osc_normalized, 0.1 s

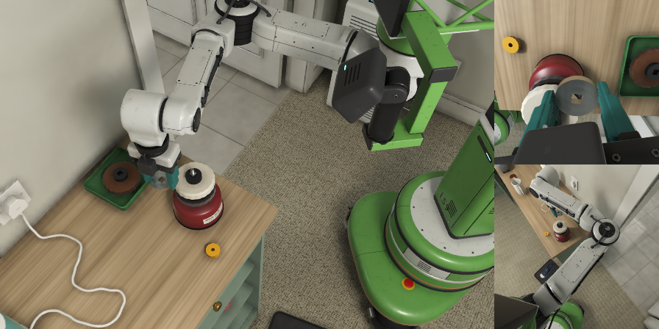R 858 96 187, 1 0 -100, 89 -45 1, 49. Base. Camera 748 694 1080, -8 -56 -82, -99 14 0

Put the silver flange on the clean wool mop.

[-0.107, -0.034, 0.042, 0.000, 0.000, 0.000, 0.18, 0.000, 0.000, 0.000]
